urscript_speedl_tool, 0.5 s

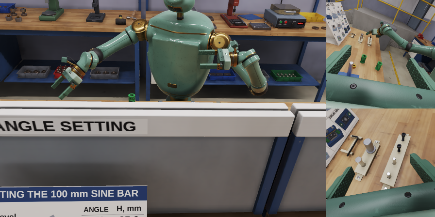R -478 681 1215, -67 60 -44, -55 -1 83, 110. L 193 491 1215, -100 7 5, 5 -13 99, 110. Base. Camera 806, 2 53 85, 100 -4 0

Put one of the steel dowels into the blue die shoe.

speedl(in_tool([-0.093, 0.016, 0.083, -0.01, 0.00, 0.01]), a=5) # right
rq_move(176) # right
speedl(in_tool([0.000, 0.000, 0.000, 0.00, 0.00, 0.00]), a=5) # left
rq_move(0) # left
set_base([0.000, 0.000, 0.000])
